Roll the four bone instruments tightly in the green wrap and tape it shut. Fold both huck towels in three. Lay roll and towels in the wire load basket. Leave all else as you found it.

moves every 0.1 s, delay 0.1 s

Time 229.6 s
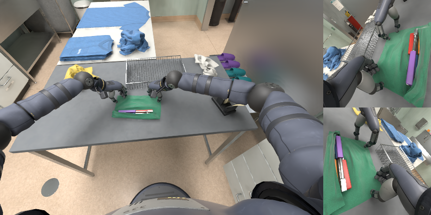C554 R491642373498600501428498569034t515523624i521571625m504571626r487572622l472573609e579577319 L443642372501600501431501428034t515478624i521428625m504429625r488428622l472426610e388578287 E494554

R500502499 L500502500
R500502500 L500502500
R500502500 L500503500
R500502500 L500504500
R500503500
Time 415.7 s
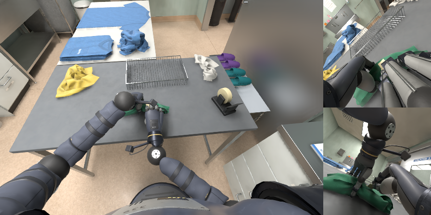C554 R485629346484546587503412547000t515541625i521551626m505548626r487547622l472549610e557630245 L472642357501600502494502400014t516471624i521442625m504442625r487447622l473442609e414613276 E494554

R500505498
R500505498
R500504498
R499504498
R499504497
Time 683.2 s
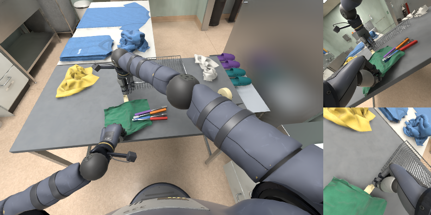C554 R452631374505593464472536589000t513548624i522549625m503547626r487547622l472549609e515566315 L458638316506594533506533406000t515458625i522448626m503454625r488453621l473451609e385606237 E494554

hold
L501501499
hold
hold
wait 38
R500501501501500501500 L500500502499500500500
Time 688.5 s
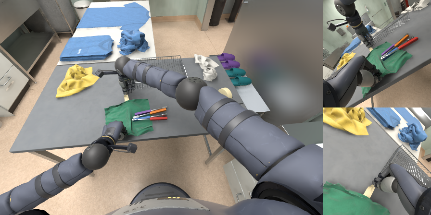C554 R451637379499598479469519593000t513548624i522549625m503547626r487547622l472549609e522571318 L457640319507597522506521403000t515458625i522448626m503454625r488453621l473451609e387606242 E494554

R499505503504500501500 L500501503497500500500
R500504502503500501500 L500501502497500500500
R500503502 L499501502
R500502501501500500500 L500500501
R499500500501500500500
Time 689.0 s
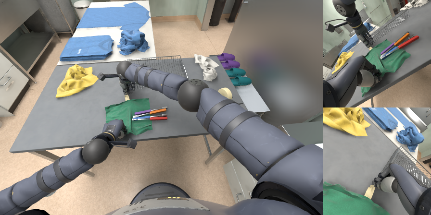C554 R451639381497599484469514594000t513548624i522549625m503547626r487547622l472549609e523572318 L457641321507598518507518402000t515458625i522448626m503454625r488453621l473451609e387607244 E494554

hold
hold
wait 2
R501500501t504516494i498491496m501496497r500502500l500502500
Rt503503498i499500499m500505500r500508500l499507501
Rt502489500i500508500m500511500r500512500l500512501
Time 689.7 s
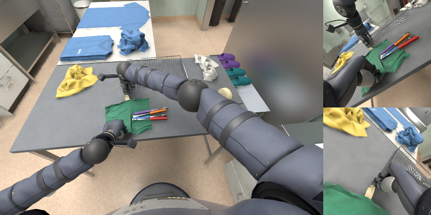C554 R451639381497599485469514594000t513547624i522550626m503548626r487549622l472551609e523572318 L457641321507598518507518402000t515458625i522448626m503454625r488453621l473451609e387607244 E494554

Rt502485501i500511501l500510500
Rt502483500i500510500m500509500r500506500l501507499
Rt501491501i499506500m500506500r500508500l501505499
Rt500497500i499502499m501506500
Rr500503500
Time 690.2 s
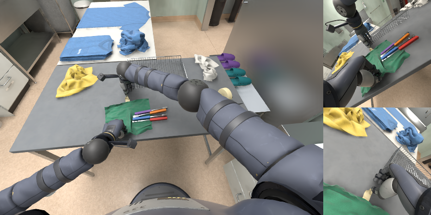C554 R451639381497599485469514594015t515531625i521561626m504561625r487562621l473563609e524572318 L457641321507598518507518402000t515458625i522448626m503454625r488453621l473451609e387607244 E494554

Rt500501500m501501500r500501500
Rm500499500
Rr500499500 L500500499
L500500496
L500501493
L500501492499500500500
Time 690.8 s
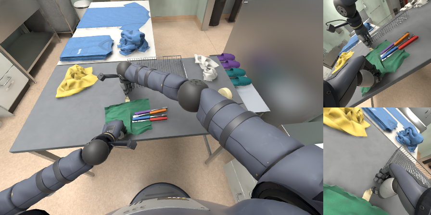C554 R451639381497599485469514594015t515532625i521561625m504562625r487562621l473564609e523572318 L457641319507598518507518402000t515458625i522448626m503454625r488453621l473451609e387606243 E494554

L500501492
L500501495e497497499
hold
hold
hold
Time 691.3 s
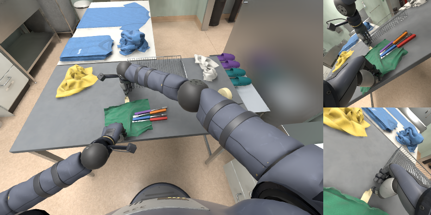C554 R451639381497599485469514594015t515532625i521561625m504562625r487562621l473564609e523572318 L457642317507598517507517402000t515458625i522448626m503454625r488453621l473451609e386606242 E494554

Lt502481492i498511495m501504497r500499500l500499500
L501499500501500499500t501493496i499501499m501496499r499493501l499494501
Lt500506499i499493499m500488500r500488500l499489501
Lt500511500i499490499m500488500l500486501
Lt500513501i499490499m500486501r500492499l500490500
Lt500508501i500494500m500493500r500494500l501494499
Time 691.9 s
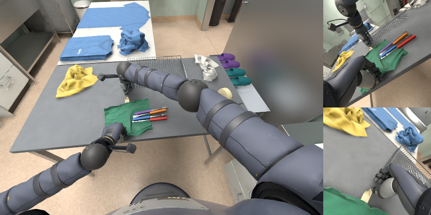C554 R451639381497599485469514594015t515532625i521561625m504562625r487562621l473564609e523572318 L457641317508598518507518402008t515464624i521441625m504442625r488442621l472439610e386606242 E494554

Lt500502500i500499500m500497500
hold
hold
R501498500 L499496500500500501500
R501497500 L499491500501500501500
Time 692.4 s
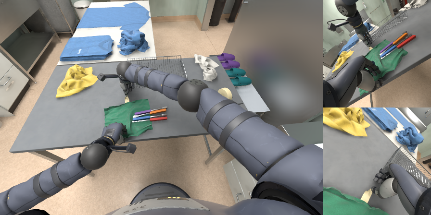C554 R451639381497599485469514594015t515532625i521561625m504562625r487562621l473564609e523572318 L457641317508598518507518402016t515469624i521438625m504437625r488437621l473435609e386606242 E494554

R502495500 L499487501502500501500
R502494500 L498485503503499500500
R502494500 L497486505504500499500
R501494499 L496488507505501499500
R501494499500501499500 L495491509506501499500
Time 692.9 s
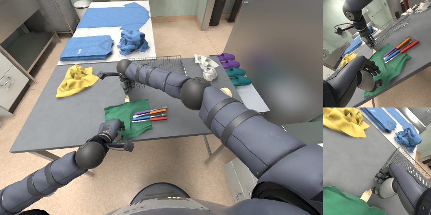C554 R451636381497599485469514594015t515532625i521561625m504562625r487562621l473564609e526571319 L456634319508597524507524403016t515469624i521438625m504437625r488437621l473435609e384604242 E494554

R502495499 L494493511506500498500
R502495499500500500500 L495494510505500498500
R502495500 L495494509505500499500
R501496500 L496495507504501499500
R501497499 L497497505503501499500
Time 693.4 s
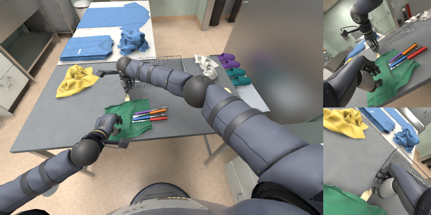C554 R452633381498599485470514594015t515532625i521561625m504562625r487562621l473564609e528570320 L453630325511594533507533406016t515469624i521438625m504437625r488437621l473435609e381601241 E494554

L499498503
hold
hold
hold
L500501505501499500500t500496500i500503500m500504500r500504500l500504500
L500502512i500504500r500505500l500505500
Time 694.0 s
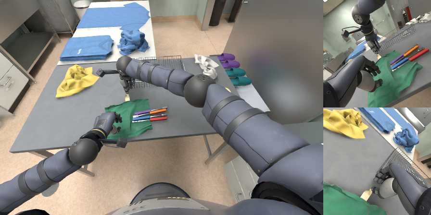C554 R452633380498599485470514594015t515532625i521561625m504562625r487562621l473564609e528570320 L453630326511593535507534406016t515469624i521438625m504437625r488437621l473435609e382601241 E494554

L500503520502499500500t500496500i500504500m500504500
L500504524503499500500t500496500i500504500m500505500r500505500l500505500e506505514
L501504526503499500500i500504500r500505500l500505500e507505515
L500504526503499500500t500497500i500504500m500505500r500505500l500505500
L500503526503499500500t500497500i500505500m500505500r500505500l500505500
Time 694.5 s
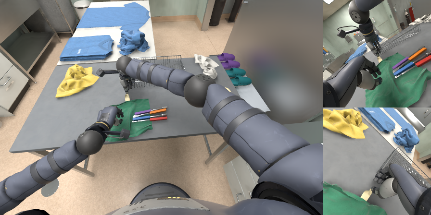C554 R452633380498599485470514594015t515532625i521561625m504562625r487562621l473564609e528570320 L453632338511592539508538408003t515463624i521444625m504445625r488445622l472443609e386604248 E494554

L500503525503499501500t500497500i500505500l500503500
L501504525503499500500t500496500m500503500
L500506526502499500500i500502500m501500500
L499508525t500495498i499504498m500502499
L499510523t501488495i499508497m500504498
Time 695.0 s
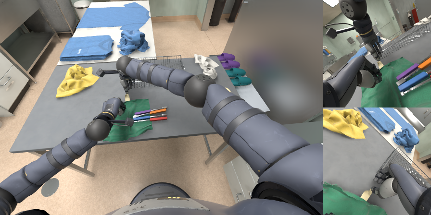C554 R452633380498599485470514594015t515532625i521561625m504562625r487562621l473564609e528570320 L453634352509590543510542410000t515459624i521448626m504449625r488449622l472447609e391608255 E494554

L500511520t501488496i499508497
L500511516t501497499i500503499m500501500e506502509
L500511509e504501504
L500510503e503502500
L500507500t501494498i499505498m501502499r500504500l500504500e501502499
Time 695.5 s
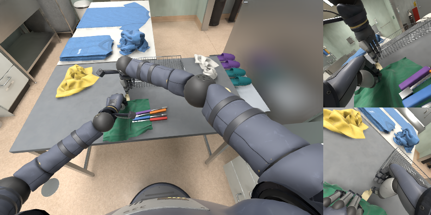C554 R452633380498599485470514594015t515532625i521561625m504562625r487562621l473564609e528570320 L453641360509590543510542410000t515459624i521449625m504451625r488449622l472447609e395609258 E494554

Lt502486495i499509497m501503499
Lt502481493i499512496m501505498
Lt502482493
Li499512495
Lt503483493i498512495m500505498
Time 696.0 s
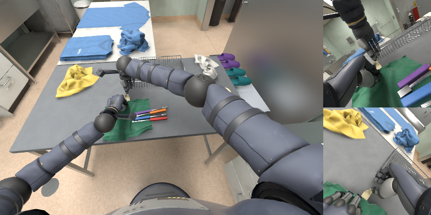C554 R452633380498599485470514594015t515532625i521561625m504562625r487562621l473564609e528570320 L453641360509590543510542410000t515456623i522450626m505451625r488453622l472451609e395609258 E494554

L500500500501500500500
hold
Lm500505497
hold
Lt503482492
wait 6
R500498501 L500500500
R500496502501500500500
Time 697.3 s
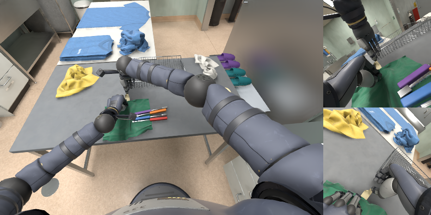C554 R452633380498599485470514594015t515532625i521561625m504562625r487562621l473564609e528570320 L453641360509590544510543410000t514456623i521449626m504452625r488453622l472451609e395609258 E494554

R500493503502500501500
R500492504502500501500
R500492505502500501500
R500492504503500501500
R501492504503500501500
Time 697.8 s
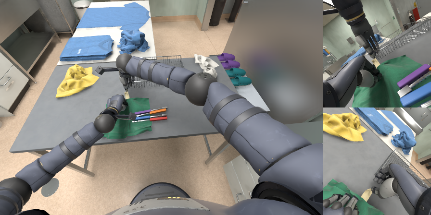C554 R452629383496599488469510595015t515532625i521561625m504562625r487562621l473564609e529569321 L452641360509590544510543410000t514456623i521449626m504452625r488453622l472451609e395609258 E494554

R501493504503500501500
R500493504
R500493504502500501500e502494502
R500494503502500501500 Lt503487495i499509496m501502498r500496500l500496500
R501496502502500500500
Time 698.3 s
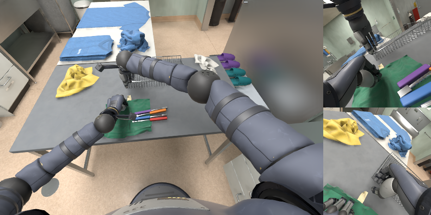C554 R452625385495600493469505595015t515532625i521561625m504562625r487562621l473564609e531567322 L452642360509590544510543410000t514456623i521449626m504452625r488453622l472451609e395609258 E494554

R501499501 Lt503485494i499510496m500503498
Lt502491496i500507497m500502499
Lt501500499i501503499m499500500
L500501500i501503499
hold
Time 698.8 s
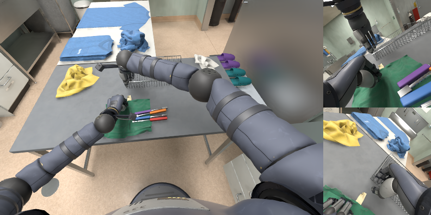C554 R452625385495600494469504595015t515532625i521561625m504562625r487562621l473564609e531567322 L453642360509590544510543410000t514457623i522448626m504450625r487449622l472447609e395609258 E494554

L499500501
L498499503t501491497i499507498m501504499r500504500l500504500
L497499505t502484494i498511496m501506498
L497500506t502482493i498512495
L497500506l501501500
